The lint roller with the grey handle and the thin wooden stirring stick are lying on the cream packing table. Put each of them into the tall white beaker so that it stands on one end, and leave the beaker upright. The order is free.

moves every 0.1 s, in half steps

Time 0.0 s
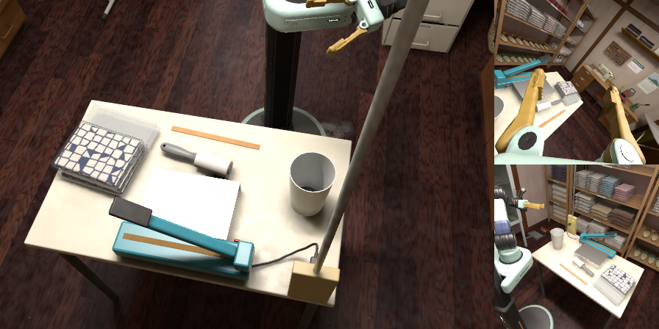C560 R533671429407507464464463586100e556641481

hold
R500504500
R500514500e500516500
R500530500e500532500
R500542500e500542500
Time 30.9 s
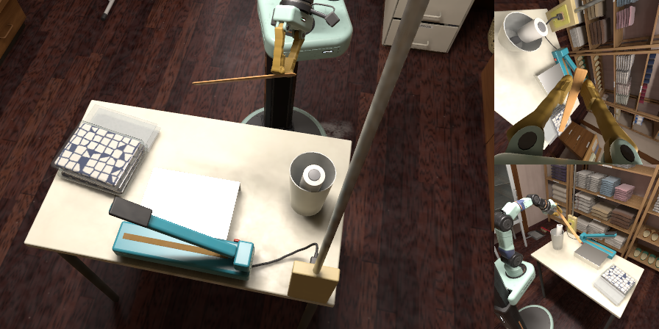C560 R514683409480560422440430462016e530657504

R521464481474492471500
R519468481476490469500
R519470483478490469500
R519474483480488467500
R519478483482488467500
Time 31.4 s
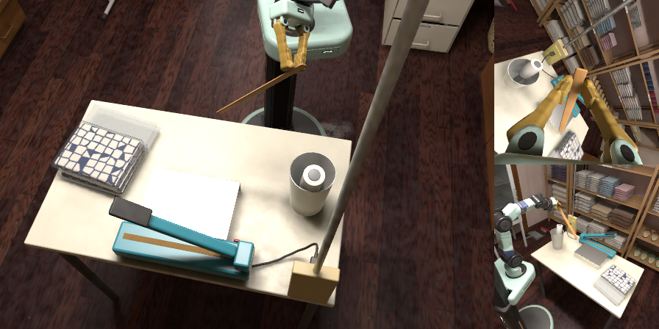C560 R519675404503545411424443469016e530657506

R519480485484488465500
R519482485486486465500
R519484487488484463500
R517486487490484463500
R517488487492484464500
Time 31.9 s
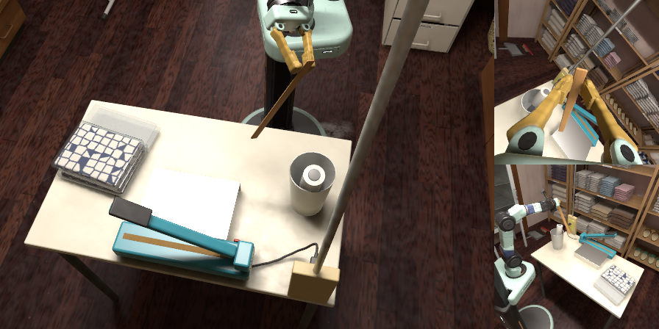C560 R524671400526530408414465464016e528657502

R515490489494484464500
R515492491494484464500
R515496491496482464500
R512500493498482468500
R508500492499484472500
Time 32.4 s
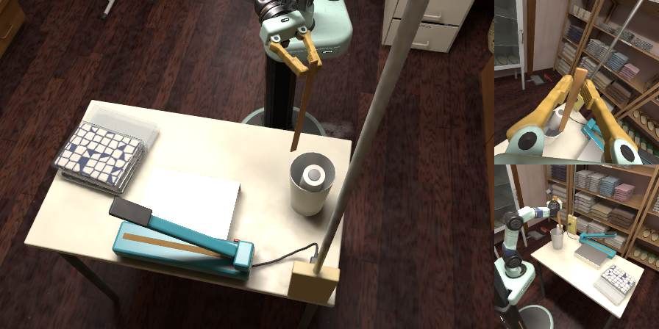C560 R527670398548515413413491451016e524659495

R506500494501490480500
R504502498501494488500
R504502500500496494500
hold
hold
hold
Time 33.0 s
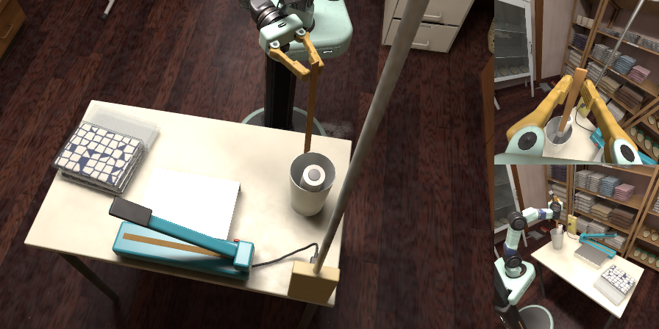C560 R528670397553511416415499447016e522660491

R500510500
R500524500
R500546500
R500566500502500500500
R502588500
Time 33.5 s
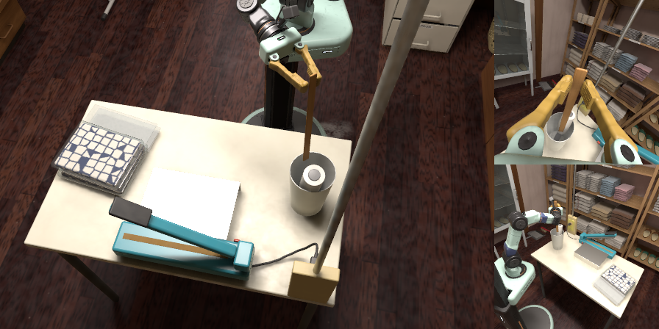C560 R528681397552511416415499447016e521660490

R502604500
R502614500502500500500
R502616500
R502612500502500500500
R502606500
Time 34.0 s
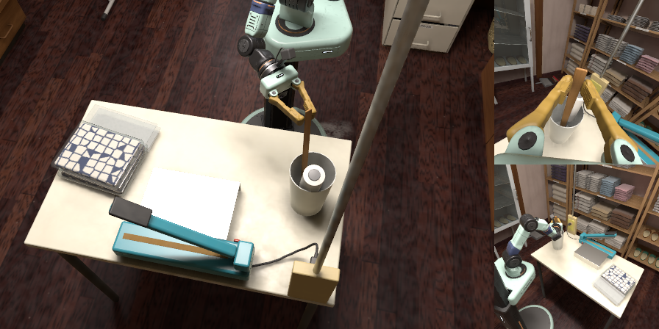C560 R529711397552511416415500447016e516667480

R502588500
R500568500
R500546502
R500528502
R500514500
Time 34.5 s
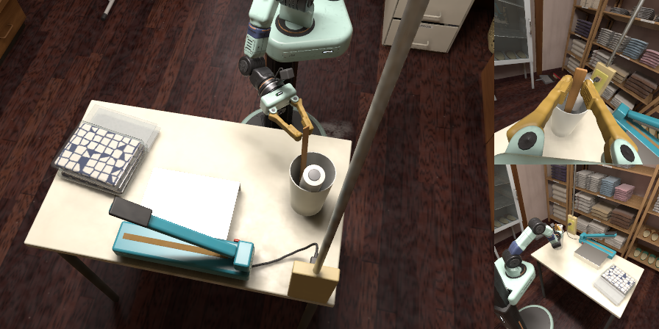C560 R529725397552512416415500447016e511675471

R500508500
hold
hold
hold
hold
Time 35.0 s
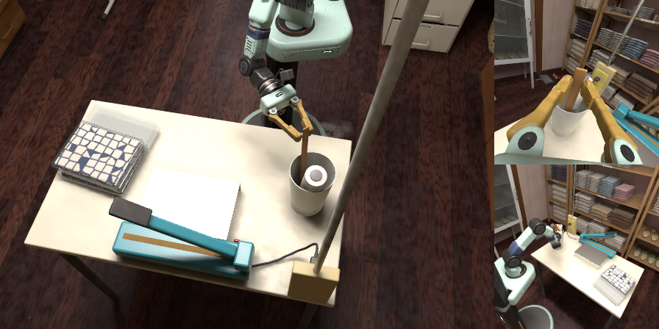C560 R529725397552512416415499447016e511675471

hold
hold
R500502500502500500522
hold
hold
hold
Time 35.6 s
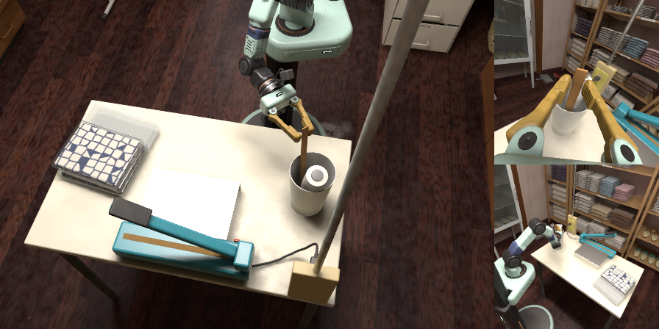C560 R529726397552512416415500447030e511675471

R500500498
hold
R498496506
R491494516
R478486535
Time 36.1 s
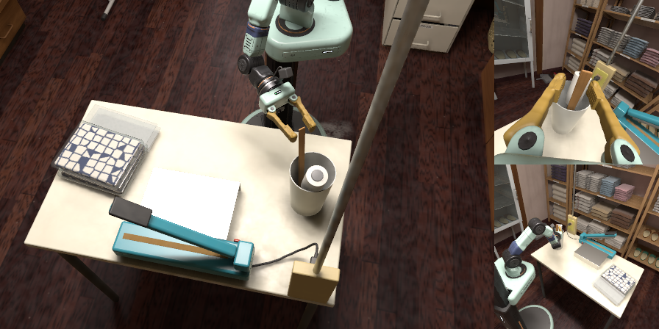C560 R528725400552513416415500447038e511674472

R463478556
R456472570
R454470574
R461474562
R474482543
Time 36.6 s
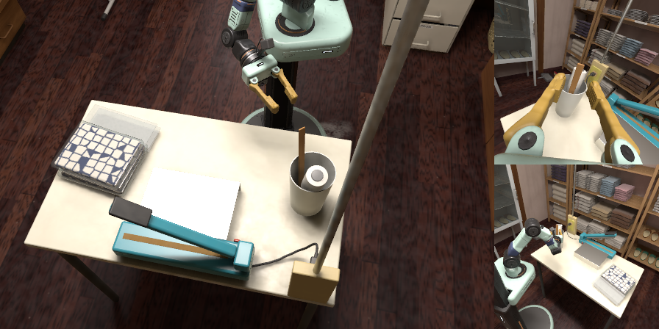C560 R517718416552513415415500448038e507668484

R487490521
R496496508
hold
hold
hold
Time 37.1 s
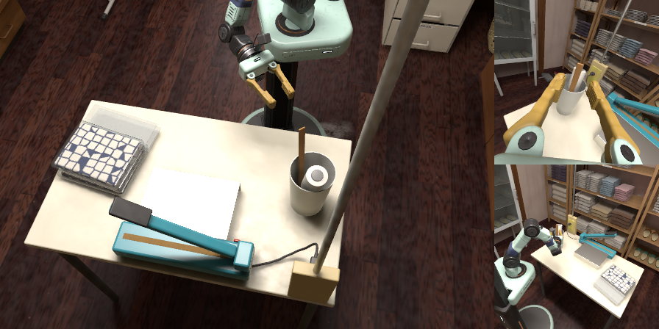C560 R516717418552512416415500447038e506667486

hold
hold
hold
hold
hold
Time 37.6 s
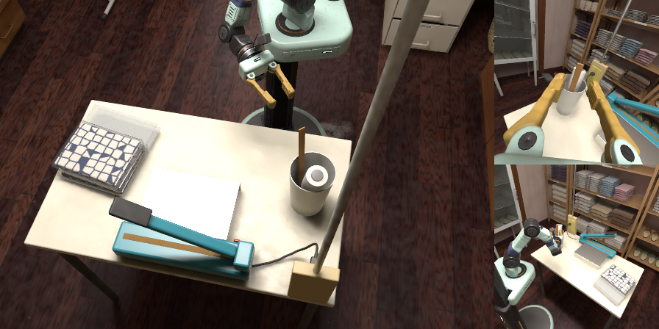C560 R516717418552512416415500447038e506667486

done
